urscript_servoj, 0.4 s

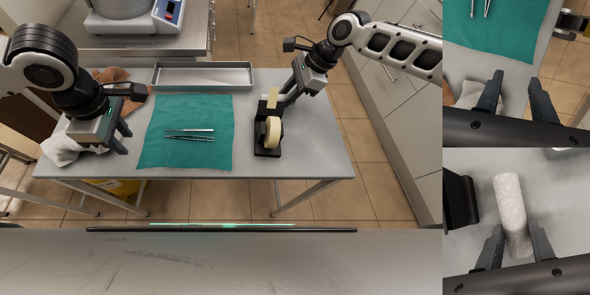R joints 69 46 -80 86 92 -71 -54, 491 -186 840, 0 34 -94, 100 0 0, 32. L joints 83 64 -94 134 80 -84 -20, 311 220 892, 0 0 -100, -100 0 0, 35. Torso joints 399. Base. Head 0 62. Camera 104 0 1253, 47 0 -88, 0 -100 0
servoj([1.1984, 0.7995, -1.4009, 1.4936, 1.6005, -1.2402, -0.9483]) # right
rq_move(181) # right
servoj([1.4427, 1.1252, -1.6476, 2.3406, 1.3933, -1.4730, -0.3411]) # left
rq_move(174) # left
set_torso([0.399])
set_base([0.000, 0.000, 0.0000])
set_head([0.0024, 1.0826])

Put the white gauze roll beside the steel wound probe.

servoj([1.2860, 0.7749, -1.3529, 1.4592, 1.6439, -1.3542, -0.9403]) # right
rq_move(184) # right
set_head([0.0048, 1.0808])
